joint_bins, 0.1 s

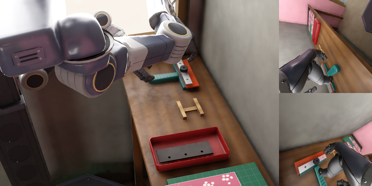R joints -28 76 -75 43 41 -115 129, 497 96 909, 0 0 -100, 40 -92 0, 57, tips 15 11 124, 24 83 126, 6 83 125, -10 40 66, -21 39 60. L joints -9 -15 10 129 38 -81 -106, 362 114 866, 64 2 -76, 10 99 11, 63, tips 15 -8 125, 24 -86 125, 6 -85 125, -10 -40 66, -21 -39 59. Torso joints 571. Base. Camera -40 -807 1638, 28 70 -66, 92 -40 -3

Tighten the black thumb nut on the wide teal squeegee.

131 139 110 139 153 127 139 152 128 128 128 128 128 128 128 128 128 128 128 128 128 128 128 128 126 127 134 127 125 131 168 128 128 128 128 128 128 128 128 128 128 128 128 128 128 128 129 128 128 128
